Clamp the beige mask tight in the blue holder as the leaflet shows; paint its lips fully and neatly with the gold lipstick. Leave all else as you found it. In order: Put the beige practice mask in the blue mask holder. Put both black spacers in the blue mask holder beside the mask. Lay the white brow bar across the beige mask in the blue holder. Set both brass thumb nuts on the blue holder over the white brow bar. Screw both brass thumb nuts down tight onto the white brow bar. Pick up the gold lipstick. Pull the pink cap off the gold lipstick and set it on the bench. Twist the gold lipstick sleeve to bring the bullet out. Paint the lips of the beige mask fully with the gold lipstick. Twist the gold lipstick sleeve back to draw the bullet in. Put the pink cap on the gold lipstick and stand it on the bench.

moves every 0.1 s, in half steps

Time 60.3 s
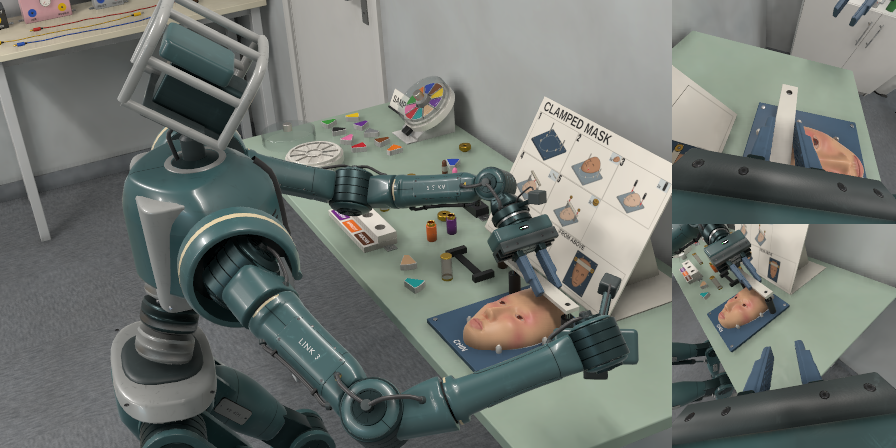C529 R569724542515560578598500481031e489714501 L565738606530561427407500462025e482719679

L474470496
L451474488
L457484486
L478492493
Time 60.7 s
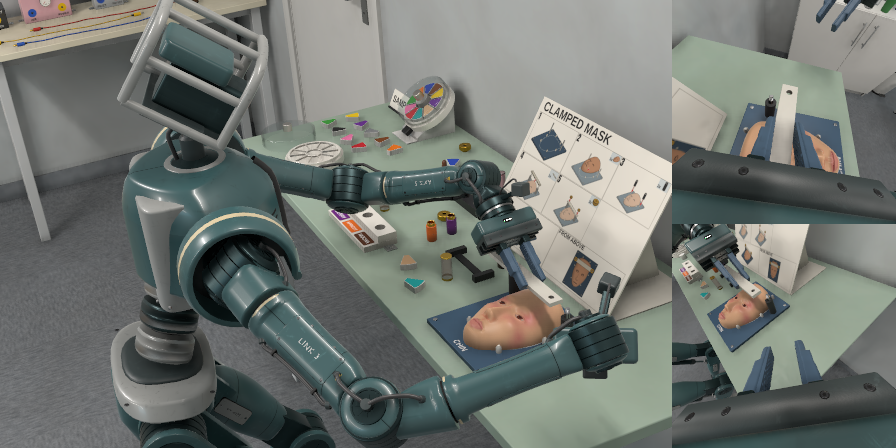C529 R568724542515560578598500481031e489714501 L558733605531561427408501462025e481721684

hold
hold
L500500498
hold
hold
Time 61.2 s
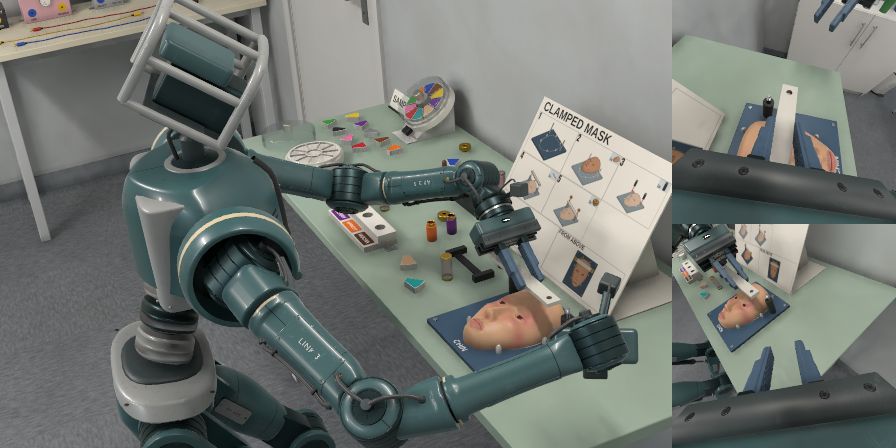C529 R568724542515560578598500481031e489714501 L557733604530561427407501462025e480721685

hold
hold
L516504504
L531508509500500502500
L537508509
